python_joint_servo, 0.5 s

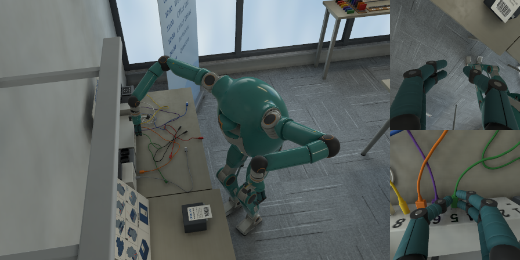R joints 75 95 -80 92 102 -57 -49, 459 -493 797, 7 6 -100, 48 87 9, 6, tips 0 -13 145, 12 10 146, -12 10 147. L joints 84 115 -61 122 -69 82 -60, 361 404 986, 1 -5 -100, 1 -100 5, 30, tips 0 24 145, 12 -23 146, -12 -23 146. Torso joints 432. Base. Camera 1098 1029 2312, -42 -59 -69, -79 61 -5
right.servo_j([1.304, 1.656, -1.398, 1.599, 1.784, -0.997, -0.862])
right.gripper.move(0.006)
right.move_thumb(0.000, -0.013, 0.145)
right.move_index(0.012, 0.010, 0.146)
right.move_middle(-0.012, 0.010, 0.147)
left.servo_j([1.460, 2.004, -1.058, 2.124, -1.198, 1.429, -1.043])
left.gripper.move(0.030)
left.move_thumb(0.000, 0.024, 0.145)
left.move_index(0.012, -0.023, 0.146)
left.move_middle(-0.012, -0.023, 0.146)
torso.move(0.432)
base.move(0.000, 0.000, 0.000)

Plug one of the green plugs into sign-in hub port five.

right.servo_j([1.309, 1.633, -1.392, 1.552, 1.788, -1.034, -0.980])
right.gripper.move(0.000)
right.move_thumb(0.000, 0.001, 0.139)
right.move_index(0.012, 0.000, 0.142)
right.move_middle(-0.012, -0.003, 0.142)
left.servo_j([1.461, 2.003, -1.057, 2.123, -1.198, 1.431, -1.042])
left.move_middle(-0.012, -0.024, 0.146)
